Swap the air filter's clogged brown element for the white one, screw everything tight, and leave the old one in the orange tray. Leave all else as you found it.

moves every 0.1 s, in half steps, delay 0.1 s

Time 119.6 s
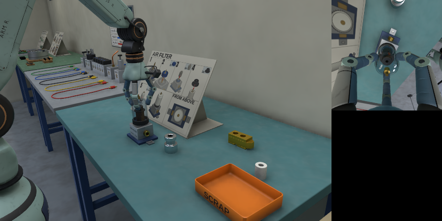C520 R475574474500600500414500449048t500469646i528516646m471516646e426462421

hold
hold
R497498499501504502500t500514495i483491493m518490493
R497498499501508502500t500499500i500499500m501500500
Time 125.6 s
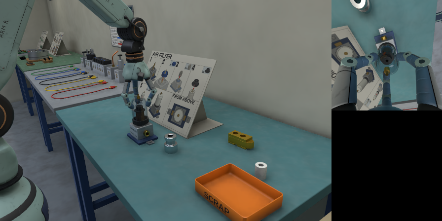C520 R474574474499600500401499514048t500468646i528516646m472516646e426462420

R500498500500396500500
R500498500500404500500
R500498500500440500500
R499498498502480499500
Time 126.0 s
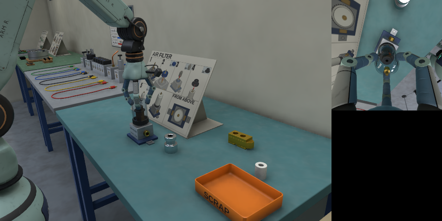C520 R474574474499600499417499445048t500468646i528516646m472516646e426462421

hold
hold
R500498500498502501500t500520492i477484489m525487489
R500498500500506500500t500507498i492494497m509495497
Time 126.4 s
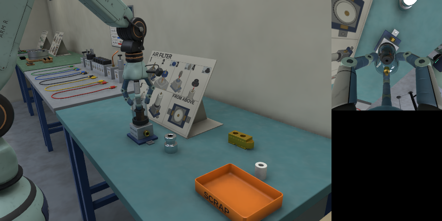C520 R474574474500600500419500442048t500468646i528516646m472515646e426462420

R500500500500516500500t500499500i501500500m499500500
R500500500501532502500t500497500i502502500m497501500
R502500499501562502500t500497500i502502500m497501500
R501500497500590500500
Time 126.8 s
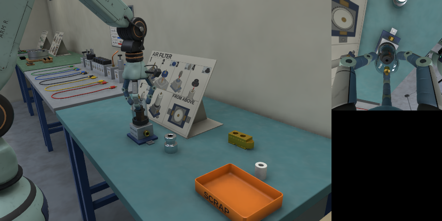C520 R474574474499600500412499453053t500466646i531517646m471517646e426462420

R500500500500602500500m498500500
R498500501500604500500
R500500500498604501500t500499500i501500500m499501500
R500500500498604501500t500498500i501501500
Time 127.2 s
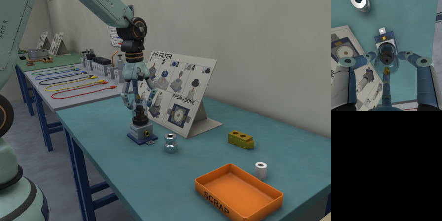C520 R474574474500600500406500534057t500464646i531518646m468517646e426462420

R500500500500604500500
R500500500500604500500i501501501
R500500500501604502500
R500500500501604502500t500500501m499501501
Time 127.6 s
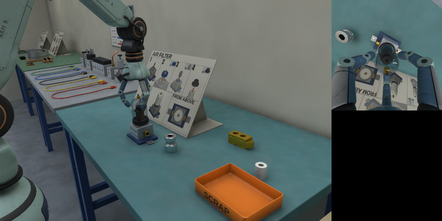C520 R474574474500600500458500591059t500462646i533519646m468518646e426462420

R500500500500604500500
R500500500500604500500
R500500500500604500500
R500500500500602500500
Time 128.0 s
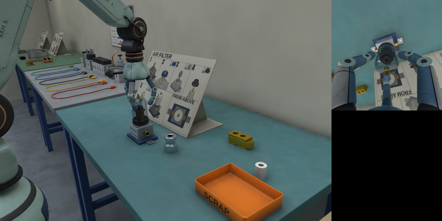C520 R474574474499600500535500594061t500462647i533519647m466519647e426462420

R500500500500604500500
R500500500500604500500
R500500500501604502500
R500500500501604502500
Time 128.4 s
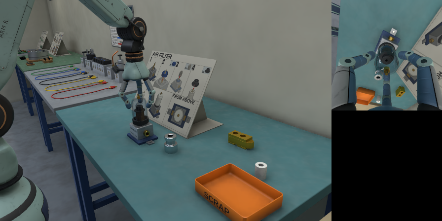C520 R474574474500600500592500540061t500462647i533519647m466519647e426462420

R500500500500604500500
R500500500500604500500
R500500500500604500500
R500500500500604500500
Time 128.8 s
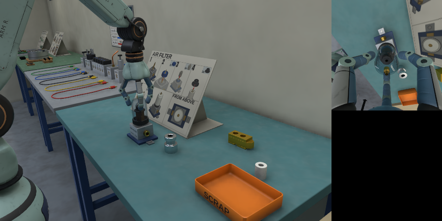C520 R474574474499600500593501463061t500462647i533519647m466519647e426462420

R500500500500604500500
R500500500500596500500
R500500500500558500500
R500500500500520500500
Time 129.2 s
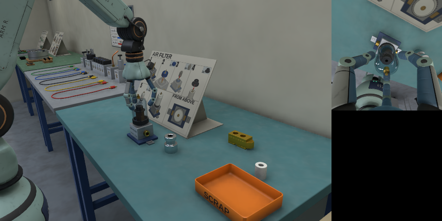C520 R474574474500600500544500410061t500462647i533519647m466519647e426462420

hold
hold
R500500500500496500500t500506500i495497500m505497500
R500500500500492500500
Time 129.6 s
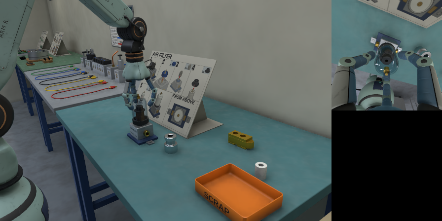C520 R474574474500600500541500409060t500462647i533519647m466519647e426462420

R500500500500484500500t500506500m505497500
R500500500500470500500t500501500i495497500m502499500
R500500500500440500500t500511496i488492495m513493495
R500500500500412500500t500521492i476485488m526486488
